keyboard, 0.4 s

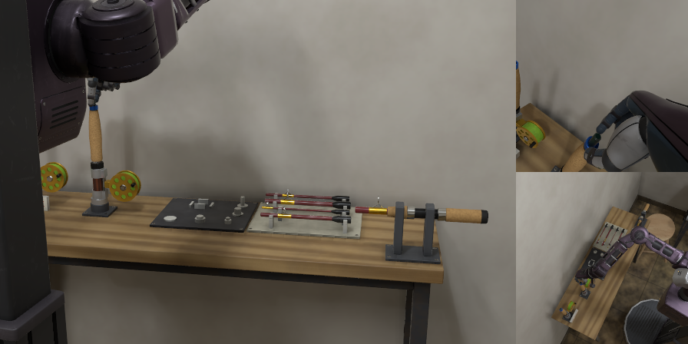R -344 290 1522, -24 97 6, 8 -4 100, 12, tips 13 22 104, 13 56 105, 5 37 57, -8 34 51, -18 34 46. Base. Camera 537, 0 28 96, 100 0 0

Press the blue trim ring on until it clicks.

> r1 l1 middle 0 0 2 ring 0 0 2 little 0 0 1
